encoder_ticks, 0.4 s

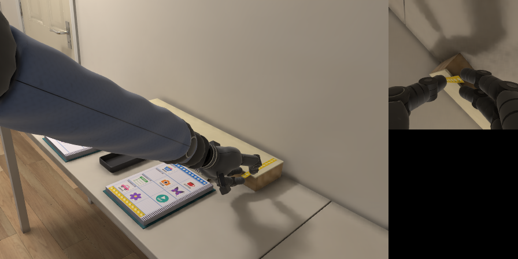R joints 89 63 -123 94 -2 -20 -36, 954 -488 14, 81 13 -57, -51 62 -59, 20, tips 0 -22 176, 15 20 179, -15 20 178. Torso joints 787. Camera 380 -1062 530, 51 74 -44, 84 -55 5
3059,2762,653,3123,2024,1823,1638,20,0,-22,176,15,20,179,-15,20,178,787

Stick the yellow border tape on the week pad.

3056,2758,654,3120,2025,1820,1639,4,0,-14,176,15,11,178,-15,11,178,787
